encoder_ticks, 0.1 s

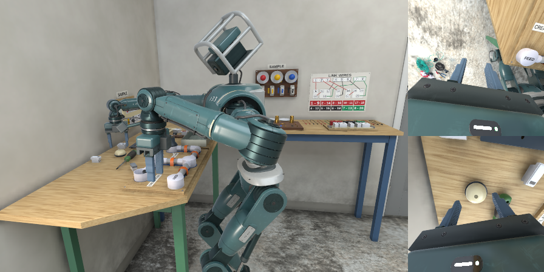R joints 91 29 -91 58 -89 90 -68, 603 -233 912, 0 0 -100, -99 -11 0, 71. L joints 89 90 -69 124 -80 103 -163, 325 385 1001, 5 -2 -100, -31 -95 0, 42. Torso joints 342. Base. Camera 220 1024 1277, -5 -96 -26, -100 7 -4
3080,2376,1014,2706,1035,3071,1279,71,3056,3072,1258,3458,1140,3219,195,42,342,0,0,2048

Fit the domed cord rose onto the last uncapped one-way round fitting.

3053,2375,1008,2704,1024,3042,1279,71,3056,3072,1258,3458,1140,3219,195,42,342,0,0,2048
